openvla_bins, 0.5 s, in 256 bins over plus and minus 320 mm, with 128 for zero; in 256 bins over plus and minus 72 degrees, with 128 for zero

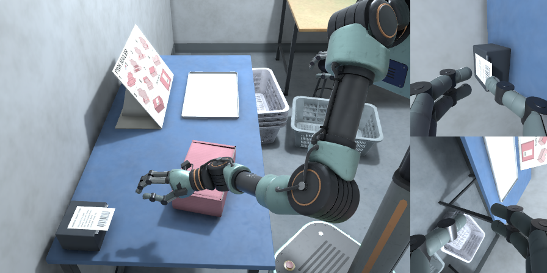R 436 -259 1348, -66 27 70, -59 -77 -26, 30, tips 0 -24 146, 12 23 147, -12 23 147. L -168 154 960, -93 24 29, 36 78 51, 16, tips 0 17 146, 12 -16 147, -12 -16 147. Base. Camera 877, -2 -76 -65

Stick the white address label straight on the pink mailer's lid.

128 128 128 128 128 128 60 128 128 128 128 128 128 128 128 128 115 147 126 137 119 138 33 128 128 128 128 128 128 128 128 128 128 128 128
